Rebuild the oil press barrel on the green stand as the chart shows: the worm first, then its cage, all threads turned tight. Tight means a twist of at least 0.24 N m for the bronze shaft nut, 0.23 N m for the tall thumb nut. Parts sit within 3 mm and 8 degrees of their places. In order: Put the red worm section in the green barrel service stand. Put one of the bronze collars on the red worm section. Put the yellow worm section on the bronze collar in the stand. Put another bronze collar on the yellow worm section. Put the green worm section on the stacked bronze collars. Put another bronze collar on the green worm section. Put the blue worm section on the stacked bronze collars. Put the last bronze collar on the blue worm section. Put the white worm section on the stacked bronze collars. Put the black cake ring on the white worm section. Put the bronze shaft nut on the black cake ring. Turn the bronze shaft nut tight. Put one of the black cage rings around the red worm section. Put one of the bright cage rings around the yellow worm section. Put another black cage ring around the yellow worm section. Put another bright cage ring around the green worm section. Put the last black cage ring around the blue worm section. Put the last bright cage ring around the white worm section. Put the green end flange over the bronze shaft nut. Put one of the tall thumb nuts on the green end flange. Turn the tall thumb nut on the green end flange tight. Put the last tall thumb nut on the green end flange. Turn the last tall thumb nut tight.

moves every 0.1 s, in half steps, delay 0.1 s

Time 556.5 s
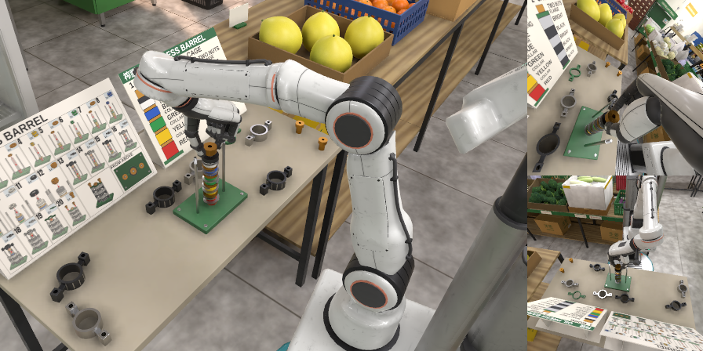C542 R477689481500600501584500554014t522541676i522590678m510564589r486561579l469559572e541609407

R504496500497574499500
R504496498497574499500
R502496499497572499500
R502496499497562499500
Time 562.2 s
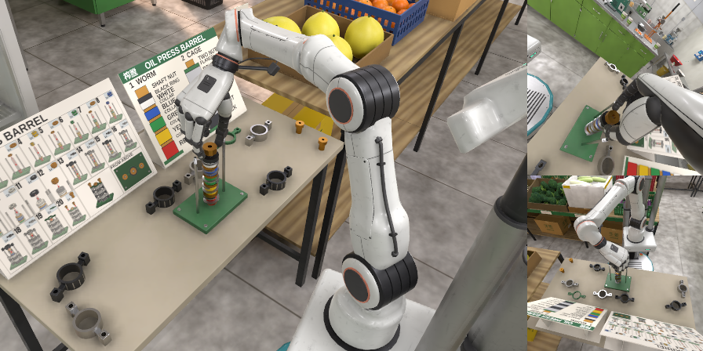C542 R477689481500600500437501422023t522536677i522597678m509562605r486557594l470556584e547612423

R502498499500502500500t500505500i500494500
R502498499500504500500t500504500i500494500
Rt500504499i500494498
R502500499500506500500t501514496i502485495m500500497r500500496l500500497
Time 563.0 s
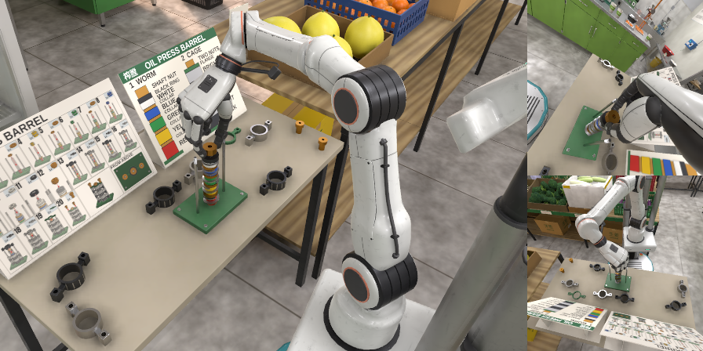C542 R477689481501600500421500438013t520541676i522590678m509562600r486557589l470556581e552609416

R502498499503574501500m500500496r500501496l501501497
R502500499503576501500m500500496r500501496l500501497
R502500499503576503500m500500496r499501496l500501497
R504500498503574503500m500500496r499501496l500501497
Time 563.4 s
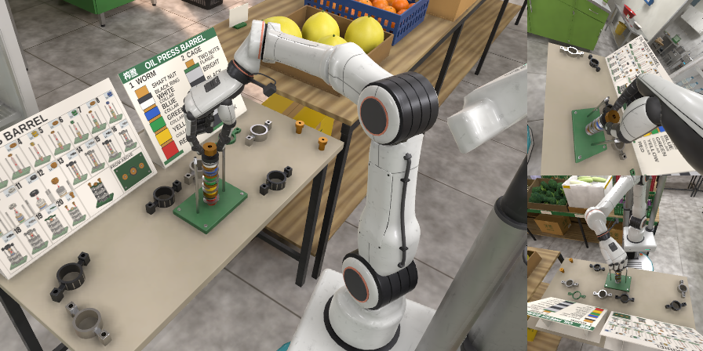C542 R477689481501600499401501490013t520542676i523590678m509562594r486558584l470557576e561605401

R504500498504568500500
R502500499504562500500m500501497r500502498l500501498
R504500498503556501500
R504500498503554501500m500502498r500502498
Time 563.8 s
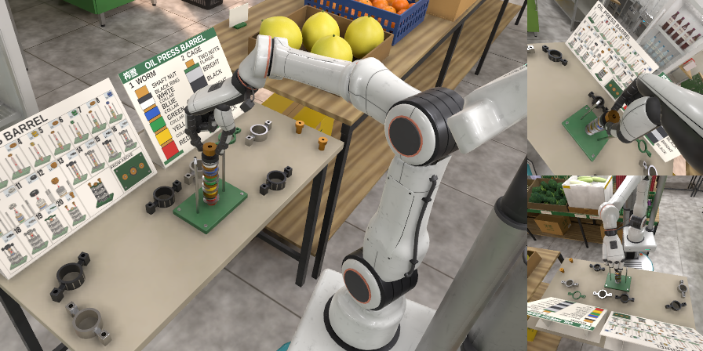C542 R477689481500600499408501538013t520542676i523590678m509562590r486559581l469559573e568604390

R502500499504550498500
R502500499504546498500
R502500499502546499500
R504500498502544499500
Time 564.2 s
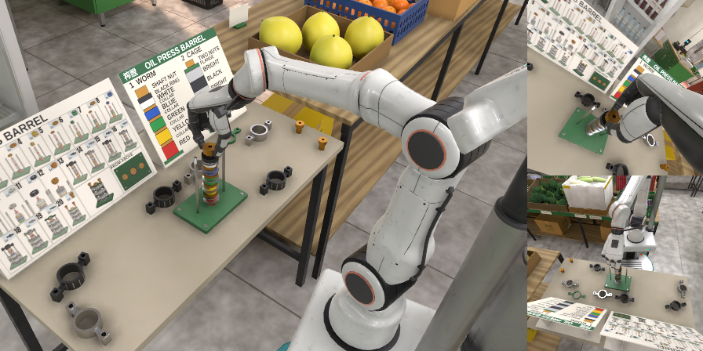C542 R477689481500600500428500569014t521542676i523590678m509564588r486560580l469559572e572605386

R504500498501546497500
R502500499501550497500
R502500499501552497500
R504500498501558497500t505526492r499501499
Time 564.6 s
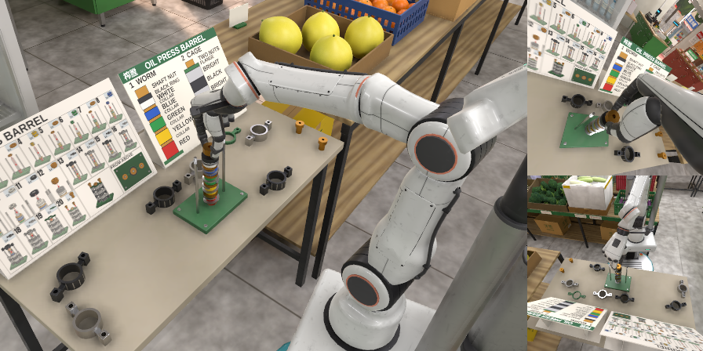C542 R477689481499600500457500590014t521542676i523590678m509564588r486560580l469559572e572604387

R503500501501566497500
R503500501501570497500
R502500499499574498500
R502498499498576496500
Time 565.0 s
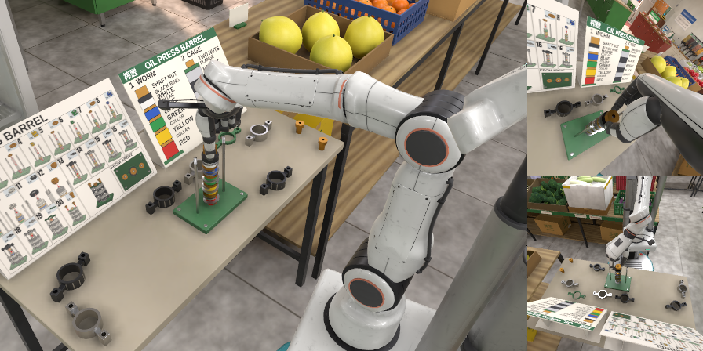C542 R477689481499600500505500600014t523542676i523590678m509564588r485561579l469559572e565604393

R503498501498576496500
R503500501498576496500
R502498499498576496500
R502498499498576496500
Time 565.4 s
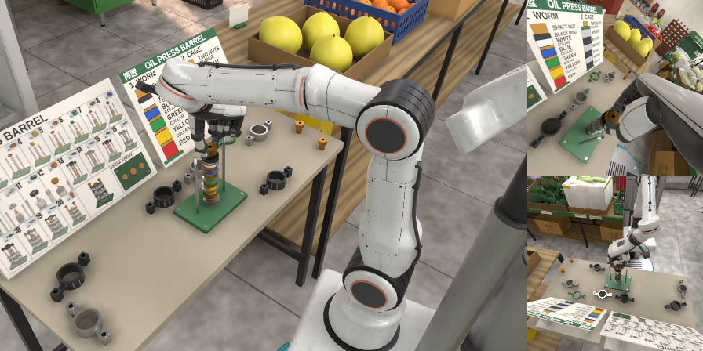C542 R477689481499600501559500581014t523541677i523590678m509564588r485561579l469559572e549607402

R503498501497574499500
R503498501497576499500
R503498501497576499500
R502498499497576499500
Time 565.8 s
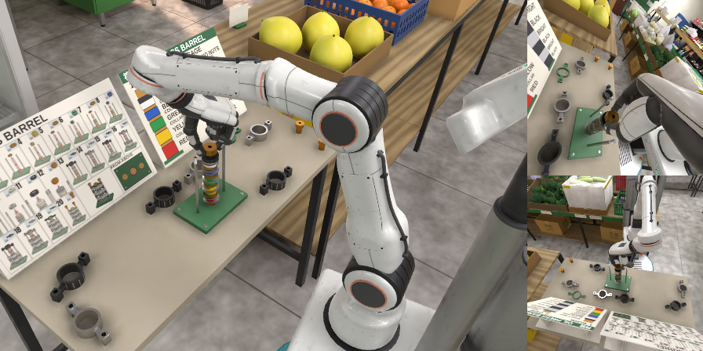C542 R477689481499600501590500543014t522541677i523589678m509564588r485561579l469559572e538611409

R502498499497574499500
R503498501497564499500
R503498501496550500500
R503498501496528502500
